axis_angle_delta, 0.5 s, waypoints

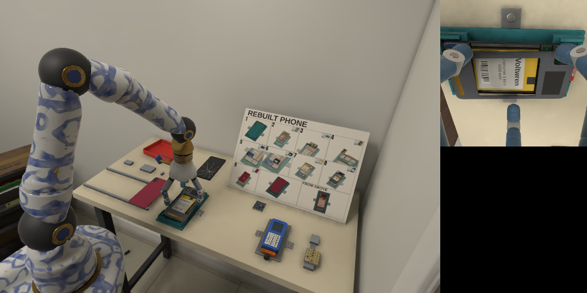R 390 -175 869, 1 7 -100, 79 -61 -3, 96, tips 0 -56 147, 49 28 147, -49 28 147. Base. Camera -260 -488 1479, 83 24 -51, 28 -96 2

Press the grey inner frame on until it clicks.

position: 0.0 0.0 -0.9; rotation: 0.48 -0.52 0.70 0.1; gripper: 9.7; thumb: 0.0 0.0 0.0; index: 0.0 0.0 0.0; middle: 0.0 0.1 0.0
base: 0.0 0.0 0.0
